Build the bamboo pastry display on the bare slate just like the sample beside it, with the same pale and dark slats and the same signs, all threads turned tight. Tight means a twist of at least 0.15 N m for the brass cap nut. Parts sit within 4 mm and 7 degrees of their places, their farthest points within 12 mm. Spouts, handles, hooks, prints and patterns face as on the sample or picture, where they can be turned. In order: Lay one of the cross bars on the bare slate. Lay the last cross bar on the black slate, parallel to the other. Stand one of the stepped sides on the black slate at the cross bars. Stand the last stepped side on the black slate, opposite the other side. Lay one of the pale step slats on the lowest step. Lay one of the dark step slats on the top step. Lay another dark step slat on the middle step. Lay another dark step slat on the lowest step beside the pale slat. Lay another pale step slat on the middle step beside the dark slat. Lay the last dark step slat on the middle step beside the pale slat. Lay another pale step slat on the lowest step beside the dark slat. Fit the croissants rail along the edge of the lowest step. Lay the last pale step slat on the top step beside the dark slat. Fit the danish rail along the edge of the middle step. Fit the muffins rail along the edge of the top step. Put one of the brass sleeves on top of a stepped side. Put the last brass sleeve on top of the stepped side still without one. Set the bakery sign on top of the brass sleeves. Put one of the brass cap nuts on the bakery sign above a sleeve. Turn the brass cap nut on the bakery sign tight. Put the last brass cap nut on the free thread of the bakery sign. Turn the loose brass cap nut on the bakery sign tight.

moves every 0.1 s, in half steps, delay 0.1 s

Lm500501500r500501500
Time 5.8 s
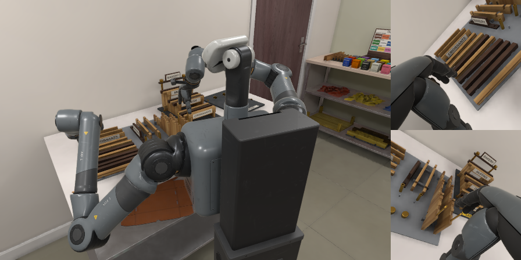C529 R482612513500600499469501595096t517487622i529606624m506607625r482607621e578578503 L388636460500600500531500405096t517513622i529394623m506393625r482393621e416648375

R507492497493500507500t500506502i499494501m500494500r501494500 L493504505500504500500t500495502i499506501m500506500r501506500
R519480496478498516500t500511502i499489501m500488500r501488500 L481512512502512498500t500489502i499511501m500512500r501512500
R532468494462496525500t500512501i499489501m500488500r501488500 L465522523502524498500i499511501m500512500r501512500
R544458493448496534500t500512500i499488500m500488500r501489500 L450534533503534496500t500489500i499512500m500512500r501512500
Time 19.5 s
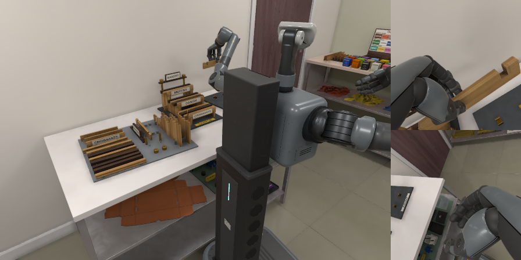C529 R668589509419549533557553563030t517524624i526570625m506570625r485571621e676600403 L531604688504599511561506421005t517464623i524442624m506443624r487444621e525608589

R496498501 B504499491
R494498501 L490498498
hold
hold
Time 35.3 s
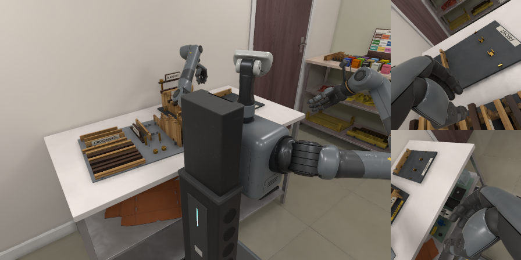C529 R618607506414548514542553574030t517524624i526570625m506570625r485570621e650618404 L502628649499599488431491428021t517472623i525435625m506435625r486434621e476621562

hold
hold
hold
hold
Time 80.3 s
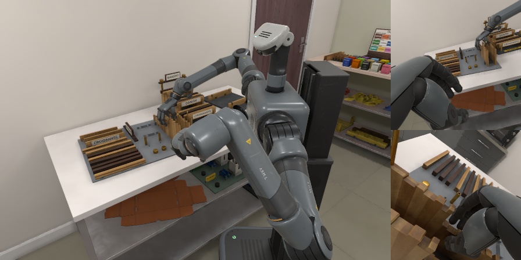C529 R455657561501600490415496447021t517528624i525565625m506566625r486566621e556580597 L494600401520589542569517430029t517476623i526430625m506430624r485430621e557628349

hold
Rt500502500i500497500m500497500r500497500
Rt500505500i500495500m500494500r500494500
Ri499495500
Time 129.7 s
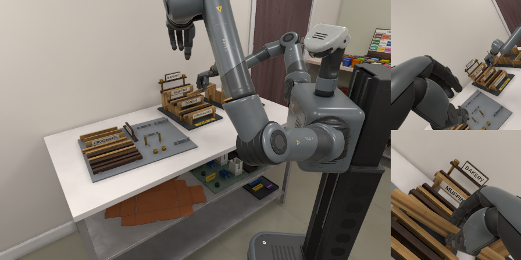C529 R508630624484598509435482574012t517533623i525560625m506561624r486562621e615559576 L487535446501592540516539409030t517476623i526430625m506430624r485430621e528574372

B500500438
B500500446
R496498497 L499500496 B500500455
B500500465
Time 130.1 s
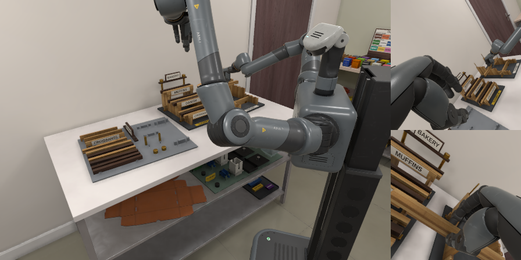C529 R542630642486598512450482585012t517533623i525560625m506561624r486562621e638559574 L488535471509592539498539408030t517476623i526430625m506430624r485430621e514574391

R498498498 B500500475
R498500498 B500500486
R496500497 L499500496
hold
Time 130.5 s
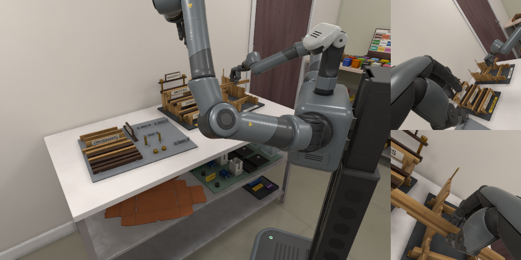C529 R556630647487598513457482589012t517533623i525560625m506561624r486562621e647559572 L489535481512592538491539408030t517476623i526430625m506430624r485430621e509574400

hold
hold
R502500500500498500500
hold
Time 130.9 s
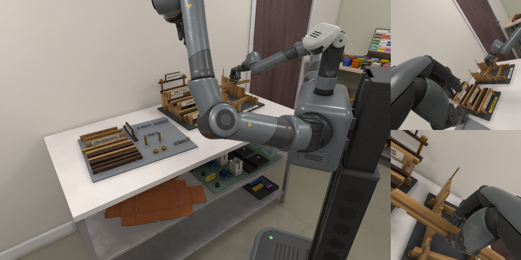C529 R556630647487598513457482589012t517533623i525560625m506561624r486562621e647560573 L489535481512592538491539409030t517476623i526430625m506430624r485430621e509574400

R500498500
hold
hold
hold
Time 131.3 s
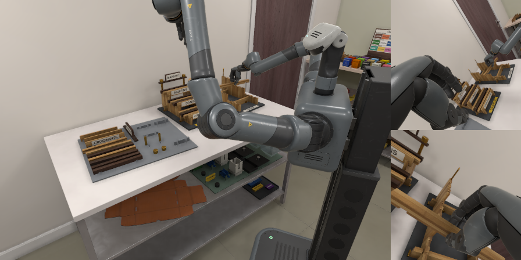C529 R556630647487598513456482588012t517533623i525560625m506561624r486562621e647559572 L489535481512592538491539408030t517476623i526430625m506430624r485430621e509574400

R500502500 L500502500
R500514500e500514500 L500514500e500514500
R500530500e500532500 L500530500e500532500
R500546500e500544500 L500546500e500544498
R500552500e500548502 L500552500e499550496
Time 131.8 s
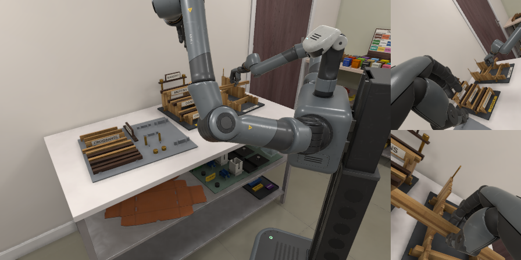C529 R556633647487598513456482588012t517533623i525560625m506561624r486562621e647563573 L489539481512592538491539408030t517476623i526430625m506430624r485430621e509577399

R500550500e500546502 L500550500e499550496
R500544498e500542502 L500544498e500544500
R500536498e500540498 L502536498e500538502
R500522500e501532496 L502522500e500526508
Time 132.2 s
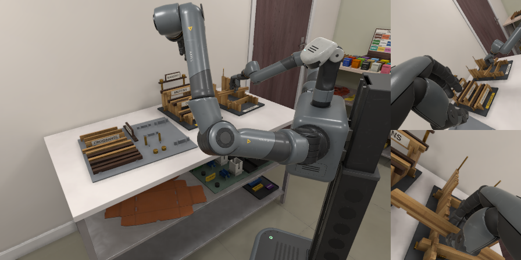C529 R556644647487598513456482588012t517533623i525560625m506561624r486562621e647573573 L489550481512592538491539409030t517476623i526430625m506430624r485430621e509588399

L500508500
hold
hold
hold
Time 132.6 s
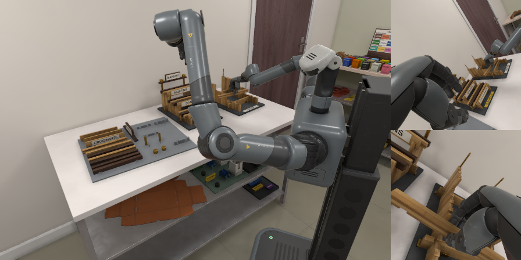C529 R556647647487598513456482588012t517533623i525560625m506561624r486562621e647577573 L489552481512592538491539409030t517476623i526430625m506430624r485430621e509591400

hold
R509506516500494500500
R521510535498488500500
R533516558498482500500
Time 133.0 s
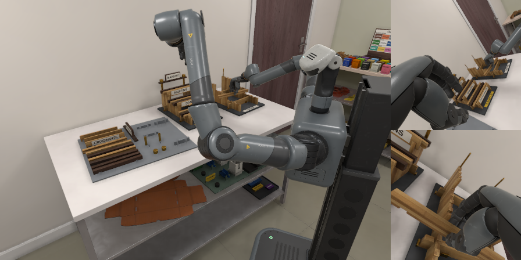C529 R557647648487598513455482587012t517533623i525560625m506561624r486562621e647577573 L489553481512592538491539409030t517476623i526430625m506430624r485430621e509591400

R540520575498476498500
R541528578498476498500
R537530569500478498500
R526530544500486498500
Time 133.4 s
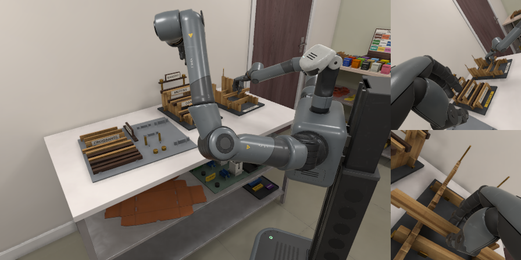C529 R565652662486599508441485580012t517533623i525560625m506561624r486562621e647584577 L489552481512592538491539409030t517476623i526430625m506430624r485430621e509591400

R514526523500492498500
R507514507
hold
hold
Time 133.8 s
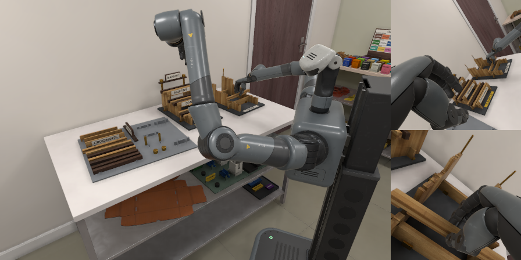C529 R568658668486599506435486575012t517533623i525560625m506561624r486562621e647591581 L489553481512592538491539408030t517476623i526430625m506430624r485430621e509591400

R500500500
R500502500
R502508500500504502500
R502518500499506504500
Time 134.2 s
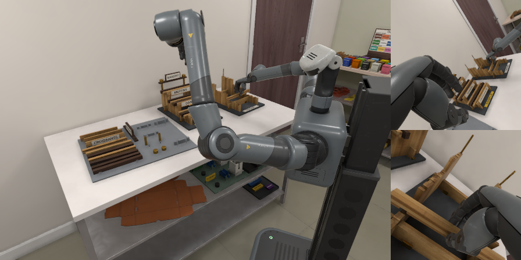C529 R568658668486599507435486575012t517533623i525560625m506561624r486562621e647591581 L489553481512592538491539408030t517476623i526430625m506430624r485430621e509591400

R502522498
R500524498
R500516500500502500500
R500506500
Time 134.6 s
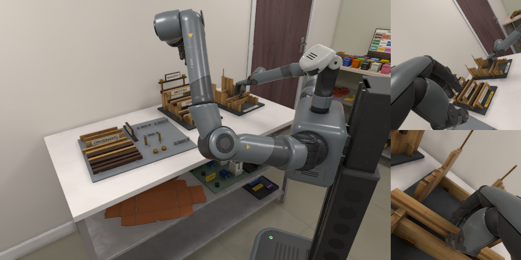C529 R568662668484599507438485577012t517533623i525561625m506561624r486562621e647592581 L489553481512592538491539408030t517476623i526430625m506430624r485430621e509591400

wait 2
Rt502511497i499493498m500497499r500499500
Rt500501500i500499500m500499500r500499500
Rt500499500i500501500m500501500r500501500
Rt500499500i500502500m500502500r500502500
Rt500498500i500502500m500503500r500503500
Rt500498500i500502500m500503500r500503500
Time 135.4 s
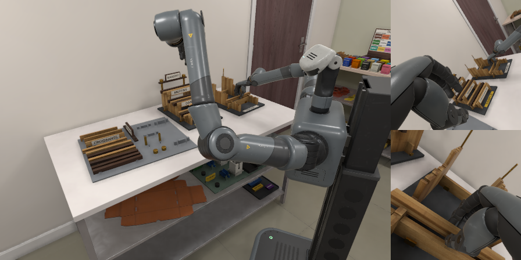C529 R568662668485599507438485577015t517531624i525562625m506563624r486563621e647593581 L489553481512592538491539409030t517476623i526430625m506430624r485430621e509591400

Rm500502500r500501500
Rt500498500m500500499
Rt500498500m500499500
Rt500498500
R500490500t500498499
R500472498
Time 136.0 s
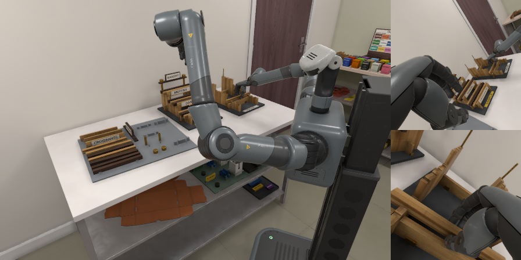C529 R568663668485599507438485577019t517529624i525564625m506564624r486565621e647593581 L489553481512592538491539409030t517476623i526430625m506430624r485430621e509591400

R494452480500494500500t501500500r500499500
R485442446500484500500t500501501
R477446414502472500500 L500500498
R472468388502462500500r500501500
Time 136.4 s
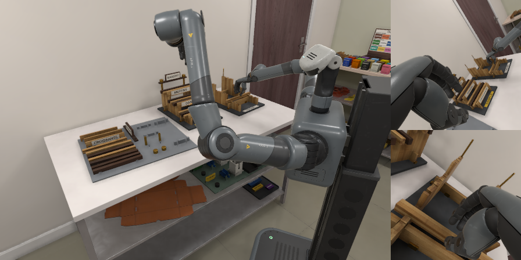C529 R567654663484599506434485574020t517528623i525564625m506564624r486564621e648585578 L489553481512592538491539408030t517476623i526430625m506430624r485430621e509591400

R473488380502452500500r500501500
R476496389502442500500
R478498399500432502500
R476500407500422502500
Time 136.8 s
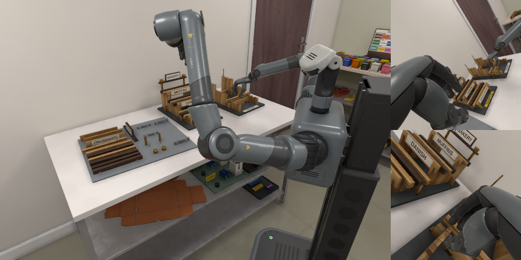C529 R561649639482598503414483547019t517529624i525564625m506564624r486565621e653578570 L489553481512592538491539409030t517476623i526430625m506430624r485430621e509591400

R475500415500416502500
R477500424499414504500
R478498428497416504500
R479498432497418504500
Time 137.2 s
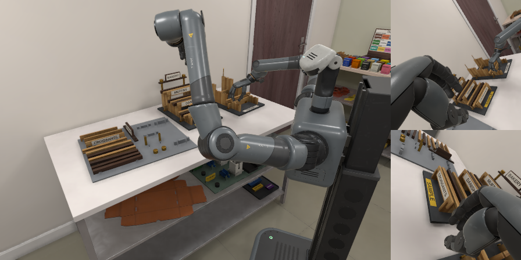C529 R556649620480598492403480491019t517529624i525564625m506564624r486565621e654585575 L489553481512592538491539409030t517476623i526430625m506430624r485430621e509591400

R482500439498426502500
R487500454498444502500
R492500470498462502500
R495500487
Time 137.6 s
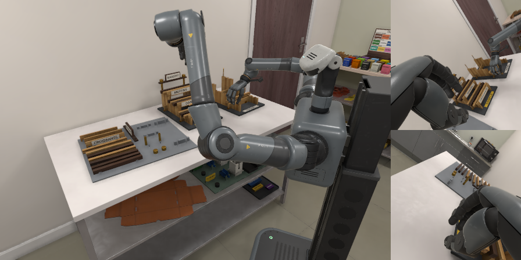C529 R553648608484597482419477446019t517529624i525564625m506564624r486565621e646591581 L489553481512592538491539408030t517476623i526430625m506430624r485430621e509591400

R499500496
hold
hold
B502500502
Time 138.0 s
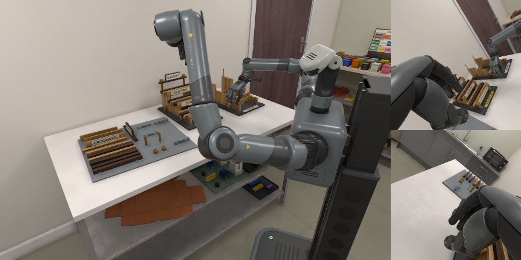C529 R552648605486597480426476438019t517529624i525564625m506564624r486565621e644592582 L489553481512592538491539408030t517476623i526430625m506430624r485430621e509591400

B511500509
B525500522
R492504500500498498500 L492504500 B540501536
B551502546
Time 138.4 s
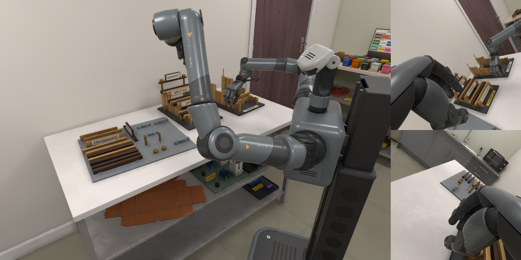C529 R546648606485597480427475436019t517529624i525564625m506564624r486565621e637592585 L486552479510592539493539408030t517476623i526430625m506430624r485430621e506591399

B557503550
R496498499 B557503549
B552502543
L507496497 B542502533
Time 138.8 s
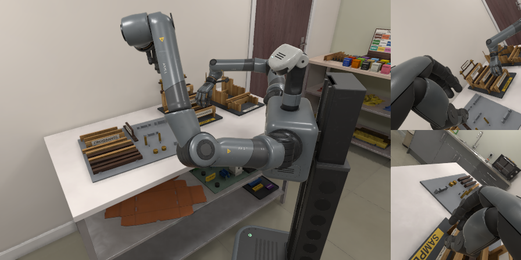C529 R501649601490597478438476425019t517529624i525564625m506564624r486565621e596593594 L460553468505592540507539408030t517476623i526430625m506430624r485430621e494591391

B528501522
R508498500 B512501511
R512496500 L512496500 B503500507
L514494503 B502500516
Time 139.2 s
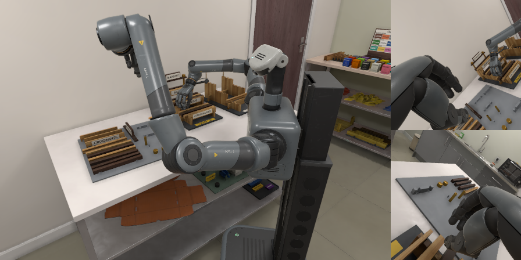C529 R478649597492597477443477421019t517529624i525564625m506564624r486565621e574593597 L447553461503592540514539409030t517476623i526430625m506430624r485430621e487591387

R502498500 L504498501 B505501532
R491502496 L491504496 B508501547
B510501558
B511501565
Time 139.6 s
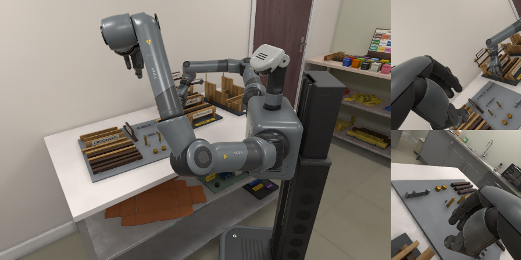C529 R468648589493597476450476417019t517529624i525564625m506564624r486565621e562593597 L448552451499592540521539410030t517476623i526430625m506430624r485430621e492591380

L507496497 B511501571
R502498500 B512501574
L500500498 B512501575
B512501573
